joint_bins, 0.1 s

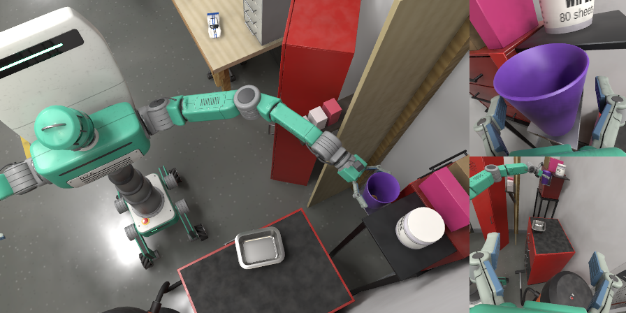R joints 153 72 70 102 -23 -62 146, 400 -296 1495, 32 90 -31, 95 -32 4, 116. L joints 125 61 62 47 86 30 14, 695 795 1373, 89 38 -26, 39 -92 0, 116. Torso joints 390. Base. Camera 862 274 2584, -37 13 -92, 45 89 -5

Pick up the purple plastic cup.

128 128 128 128 128 128 128 255 125 124 131 121 134 128 121 255 128 128 128 128
